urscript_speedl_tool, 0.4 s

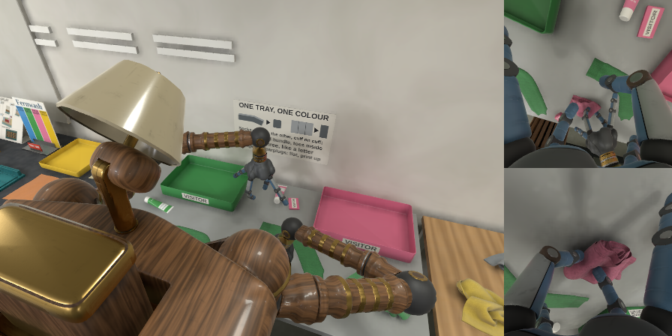R 70 1081 774, -26 95 17, -78 -31 54, 29, tips 0 -23 179, 144 0 159, 0 25 180, -144 0 159. L 28 879 1006, 0 100 0, 65 0 76, 62, tips 0 41 179, 146 0 158, 0 -41 179, -145 0 158. Base. Camera 1908, 0 60 80, 100 1 0

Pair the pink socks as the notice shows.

speedl(in_tool([-0.001, 0.007, 0.005, 0.00, 0.00, 0.00]), a=5) # right
rq_move(238) # right
set_thumb([0.000, 0.014, 0.000]) # right
set_index([0.000, 0.000, 0.000]) # right
set_middle([0.000, -0.015, -0.001]) # right
set_ring([0.000, 0.000, 0.000]) # right
speedl(in_tool([0.000, 0.000, 0.000, 0.00, 0.00, 0.00]), a=5) # left
rq_move(174) # left
set_thumb([0.000, 0.000, 0.000]) # left
set_index([0.000, 0.000, 0.000]) # left
set_middle([0.000, 0.000, 0.000]) # left
set_ring([0.000, 0.000, 0.000]) # left
set_base([0.000, 0.000, 0.000])
